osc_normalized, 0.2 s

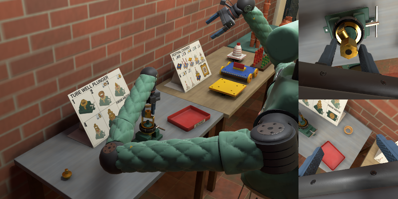R 515 -507 544, 73 14 -67, 51 -77 39, 110. L 691 -147 171, 0 0 -100, -56 -83 0, 45. Camera 80 1105 1008, 38 -79 -48, -89 -45 2

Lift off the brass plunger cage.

[0.000, 0.000, 0.000, 0.000, 0.000, 0.000, -1.00, 0.002, -0.003, -0.002, 0.003, -0.003, -0.661, 0.18]
